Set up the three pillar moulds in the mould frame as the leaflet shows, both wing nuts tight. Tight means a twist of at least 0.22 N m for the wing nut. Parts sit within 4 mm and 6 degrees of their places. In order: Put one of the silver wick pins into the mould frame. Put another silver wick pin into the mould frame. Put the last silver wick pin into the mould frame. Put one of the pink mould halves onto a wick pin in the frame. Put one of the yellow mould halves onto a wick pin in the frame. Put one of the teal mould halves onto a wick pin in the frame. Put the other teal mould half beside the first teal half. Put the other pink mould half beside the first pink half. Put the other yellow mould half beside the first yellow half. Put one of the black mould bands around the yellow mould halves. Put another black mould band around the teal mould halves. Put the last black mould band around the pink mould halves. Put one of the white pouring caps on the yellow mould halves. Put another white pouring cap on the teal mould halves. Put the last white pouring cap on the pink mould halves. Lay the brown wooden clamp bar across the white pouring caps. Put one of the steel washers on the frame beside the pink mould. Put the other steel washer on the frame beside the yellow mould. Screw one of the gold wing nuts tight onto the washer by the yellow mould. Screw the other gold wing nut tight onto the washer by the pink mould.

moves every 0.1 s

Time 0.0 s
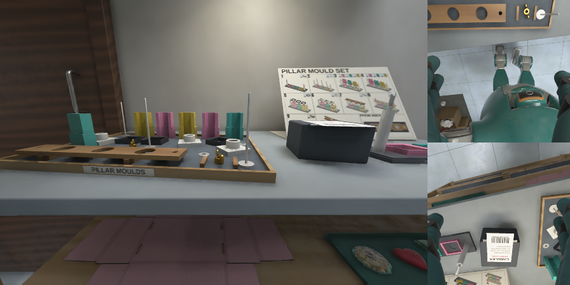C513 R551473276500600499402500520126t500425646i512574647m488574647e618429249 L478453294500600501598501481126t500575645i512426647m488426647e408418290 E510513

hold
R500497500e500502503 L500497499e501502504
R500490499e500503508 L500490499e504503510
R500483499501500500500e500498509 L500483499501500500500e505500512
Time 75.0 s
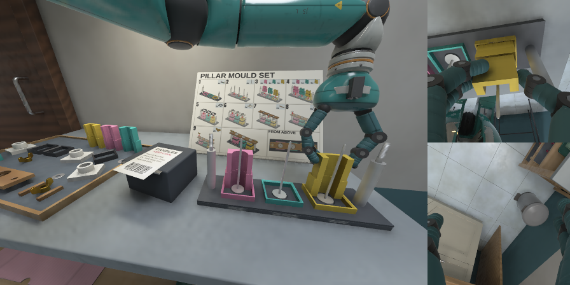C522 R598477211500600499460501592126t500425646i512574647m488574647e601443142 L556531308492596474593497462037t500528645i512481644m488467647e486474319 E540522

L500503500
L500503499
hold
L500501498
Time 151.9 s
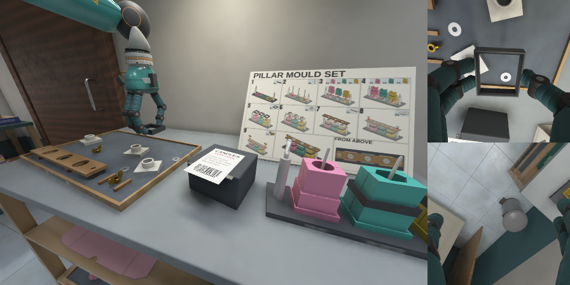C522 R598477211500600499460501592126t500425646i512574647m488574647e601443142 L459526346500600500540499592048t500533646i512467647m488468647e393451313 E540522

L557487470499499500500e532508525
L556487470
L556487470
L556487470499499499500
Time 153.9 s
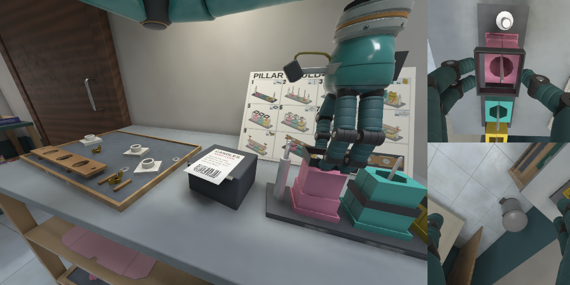C522 R598477211500600499460501592126t500425646i512574647m488574647e601443142 L544524299501600500536500593048t500533646i512467647m488468647e474466326 E540522

hold
L500502502501500501500
L501505504502500501500
L501505502
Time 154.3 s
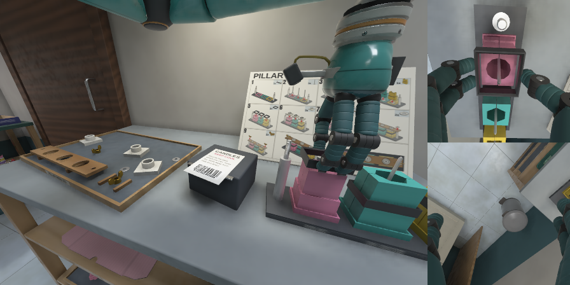C522 R598477211500600499460501592126t500425646i512574647m488574647e601443142 L544525300500600501536499593048t500533646i512467647m488468647e475466325 E540522

L500505500
L500509500
L500514500
L499518500
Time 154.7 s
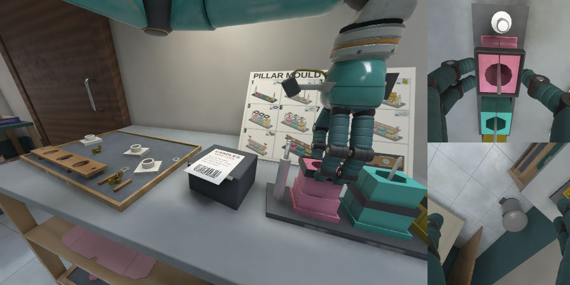C522 R598477211500600499460501592126t500425646i512574647m488574647e601443142 L544530300500600501536499593048t500533646i512467647m488468647e475468325 E540522

L499520500
L499519500
L500516501
L500509500
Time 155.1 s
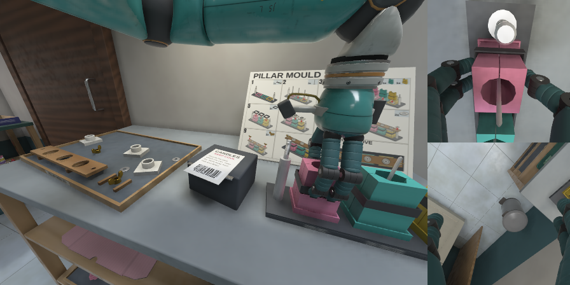C522 R598477211500600499460501592126t500425646i512574647m488574647e601443142 L544538300500600501536499593048t500533646i512467647m488468647e475472325 E540522

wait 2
Lt500495499i500503499m500504499
Lt500499500i500500501m500500501
Lt500501500i500498500m500498500
Lt500503500i500497500m500497500
Lt500504500i500496500m500496500
L500499500t500505500i500496500m500496500
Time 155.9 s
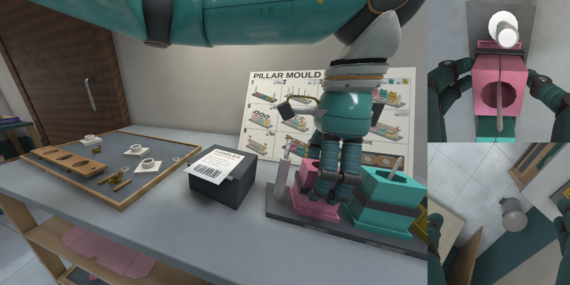C522 R598477211500600499460501592126t500425646i512574647m488574647e601443142 L544538300500600501536499593056t500537646i512464647m488464647e475473325 E540522

L500498500
L500496500t500502500
L500487500e501489501
L500475500
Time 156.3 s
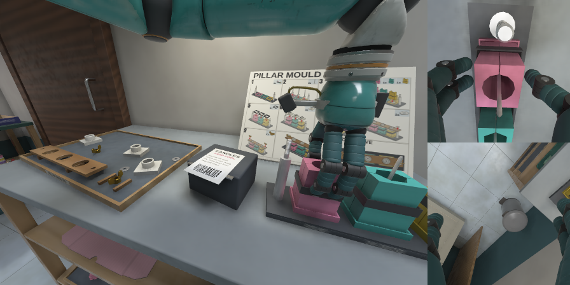C522 R598477211500600499460501592126t500425646i512574647m488574647e601443142 L544533300500600501536499593060t500539646i512462647m488462647e475470325 E540522

L500464501m500500499
L498458502500501500500
L488467504500503501500
L475479509500504501500
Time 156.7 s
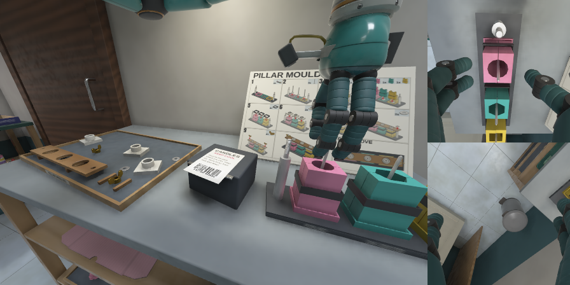C522 R598477211500600499460501592126t500425646i512574647m488574647e601443142 L540518301500600502539499592060t500539646i512462647m488462646e472462326 E540522

L461492515499507500500
L449502519499509500500
L443509520500510500500
L443511520500511500500
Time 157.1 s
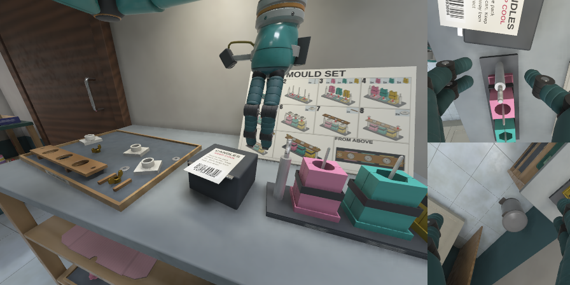C522 R598477211500600499460501592126t500425646i512574647m488574647e601443142 L518519310500600501551499586060t500539646i512462647m488462646e450461331 E540522

L443512521499511501500
L443512521499510501500
L442512521500510501500e438492487
L442512521500511501500e441489482
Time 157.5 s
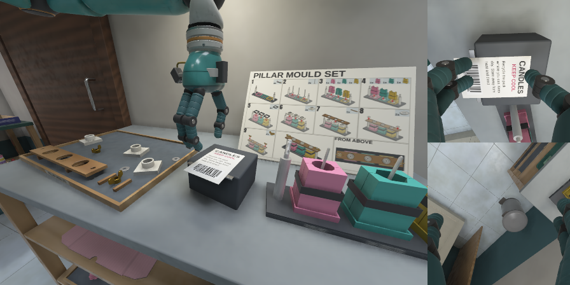C522 R598477211500600499460500592126t500425646i512574647m488574647e601443142 L493525319500600501564499577060t500539646i512462647m488462646e423460329 E540522

L442512521500511500500e442487476
L442513521500510500500
L443512521500510500500
L446515519499510501500
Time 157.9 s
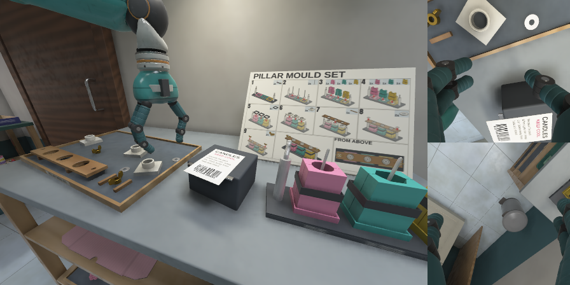C522 R598477211500600499460501592126t500425646i512574647m488574647e601443142 L468531329500600500576500566060t500539646i512462647m488462646e399454318 E540522

L458514516500508501500
L471515511501506500500
L485518506
L495518502
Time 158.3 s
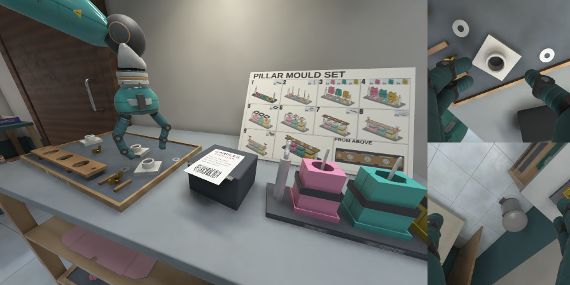C522 R598477211500600499460501592126t500425646i512574647m488574647e601443142 L457538333500600500580500560060t500539646i512462647m488462646e391451311 E540522

L500512500
hold
hold
L500500500
L500501500t500496500i500505499m500504500
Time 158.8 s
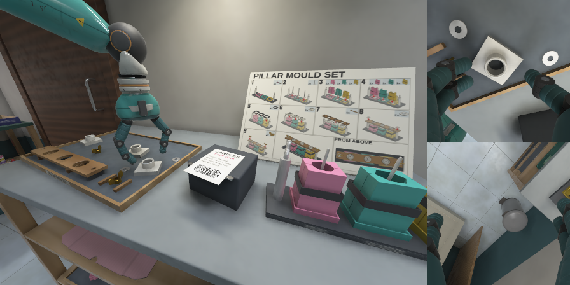C522 R598477211500600499460501592126t500425646i512574647m488574647e601443142 L457540333500600500580500560060t500539646i512462647m488462646e392452312 E540522

L499506499t500495500m500505500
L498511499499501500500t500495500i500505500
L499513499t500495500i500505500m500505500
L500512500t500495500i500505500m500505500
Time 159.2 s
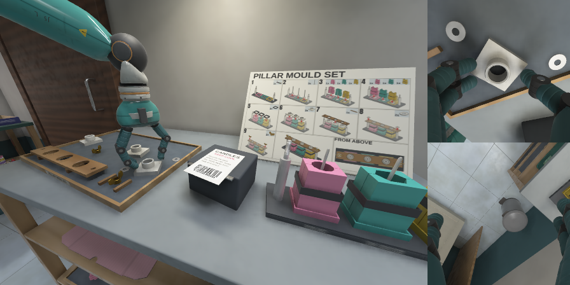C522 R598477211500600499460501592126t500425646i512574647m488574647e601443142 L457545333500600499581500559049t500533646i512468647m488468646e392453313 E540522

L500507500t500495500i500505500m500505500
Lt500497499i500502500m500502500
Lt500493498i500505499m500505499
Lt500499500i500501500m500501500
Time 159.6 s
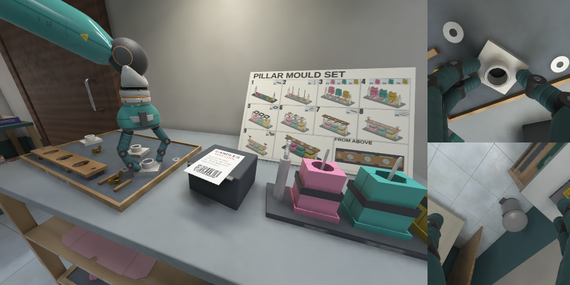C522 R598477211500600499460501592126t500425646i512574647m488574647e601443142 L456546333500600500581500559038t500527645i512472646m488472646e393454313 E540522

Lt500497500i500504500m500504500
L500501500t500491501i500511501m500511501
L501501499501500500500t500489500i500511500
Lt500489500i500512500m500512500
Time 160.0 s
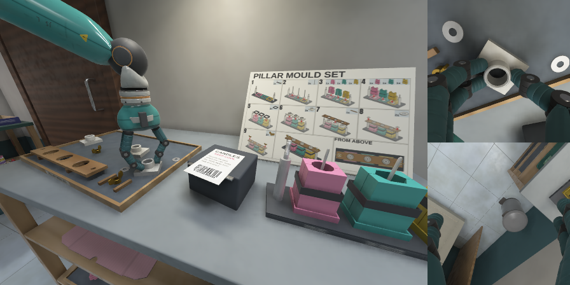C522 R598477211500600499460501592126t500425646i512574647m488574647e601443142 L457546332500600500581500559025t500521646i512480647m488479647e393454313 E540522

L500500500t500498499i500501499m500501499
Lt500495497i500503498m500503498
Lt500492496i500505497m500505497
hold
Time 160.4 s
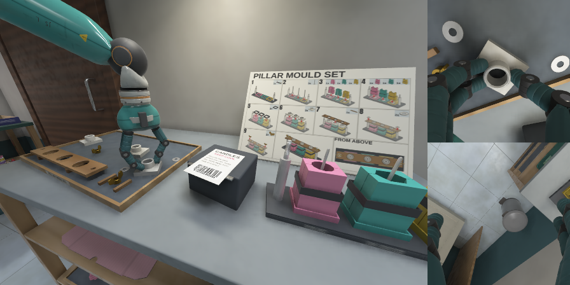C522 R598477211500600499460501592126t500425646i512574647m488574647e601443142 L457546332500600500581500559024t500521645i512480646m488480647e393454313 E540522

L500498500t500491497i500507498m500507498
L500490500
L502479500
L507467498
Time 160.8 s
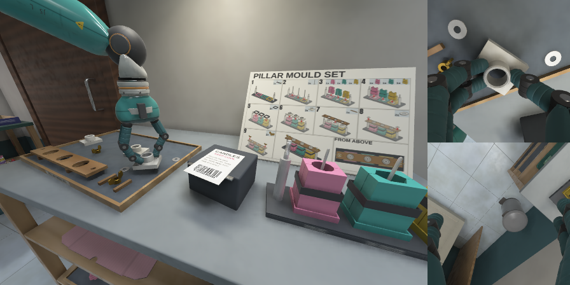C522 R598477211500600499460501592126t500425646i512574647m488574647e601443142 L457540332500600501580500559023t500520645i512480646m488480646e392452312 E540522

L514457495500501500500
L525454491499503500500
L536456487499504500500
L546463484500505501500e530504525
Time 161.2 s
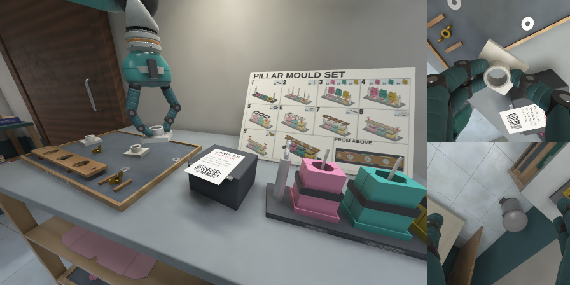C522 R598477211500600499460501592126t500425646i512574647m488574647e601443142 L470520327500600501583500556023t500520645i512480646m488480646e395451314 E540522

L552470482500505501500
L555477481499506500500
L557484480499506500500
L558489479500506500500
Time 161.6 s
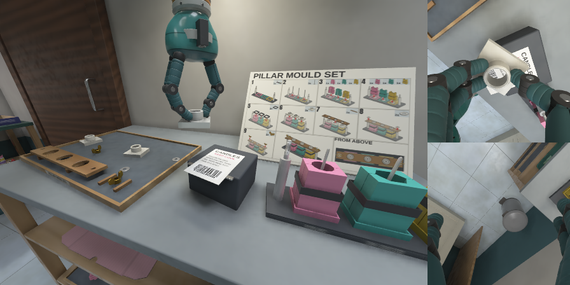C522 R598477211500600499460501592126t500425646i512574647m488574647e601443142 L494511318499600500588501548023t500520645i512480646m488480646e417454326 E540522

L559492479500506499500
L559495479500506499500
L559497479500506500500e563502505
L559499479500506500500e564500498
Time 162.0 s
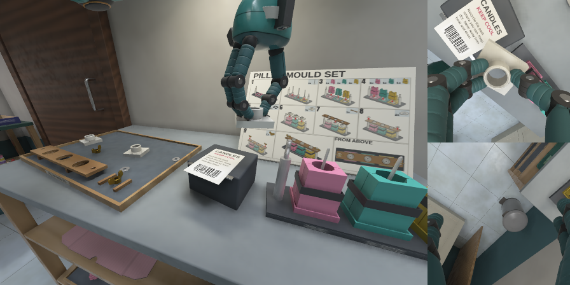C522 R598477211500600499460501592126t500425646i512574647m488574647e601443142 L520509309499600500592501539023t500520645i512480646m488480646e446456331 E540522

L559499479500506499500
L559500478500507499500
L559502479500507499500
L559502479500506499500
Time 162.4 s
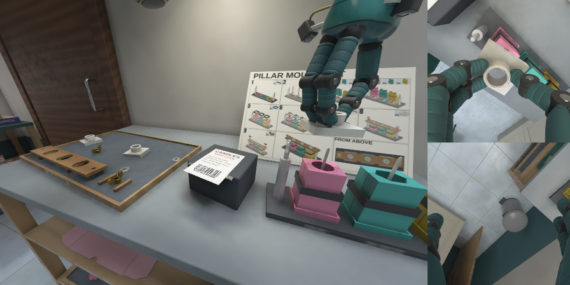C522 R598477211500600499460501592126t500425646i512574647m488574647e601443142 L546509299499600500595501530023t500520645i512480646m488480646e473458325 E540522

L559502479500506499500
L559503479500506499500
L558504480500506499500
L555506481501506499500
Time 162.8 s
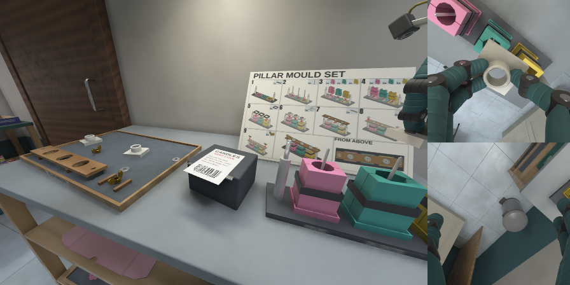C522 R598477211500600499460501592126t500425646i512574647m488574647e601443142 L572510289498600500598502521023t500520645i512480646m488480646e498459310 E540522

L550509484501506499500
L535511489
L520512494500502498500
L509508499
